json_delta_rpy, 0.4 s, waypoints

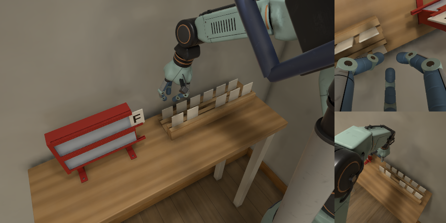R 435 310 202, 10 28 -96, 58 76 28, 24, tips 0 -20 147, 17 10 147, -17 10 147. Base. Camera -154 444 765, 67 -14 -73, -25 -97 -5

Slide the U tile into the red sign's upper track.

{"arm": {"position": {"x": 21.8, "y": -44.5, "z": 8.8}, "rotation": {"roll": -16.9, "pitch": -10.7, "yaw": 31.5}, "thumb": {"thumb_x": 0.0, "thumb_y": 0.0, "thumb_z": 0.3}, "index": {"index_x": 0.0, "index_y": 0.2, "index_z": -0.1}, "middle": {"middle_x": -0.3, "middle_y": 0.1, "middle_z": 0.1}}, "base": {"forward": 0.0, "left": 0.1, "turn_left": 0.0}}
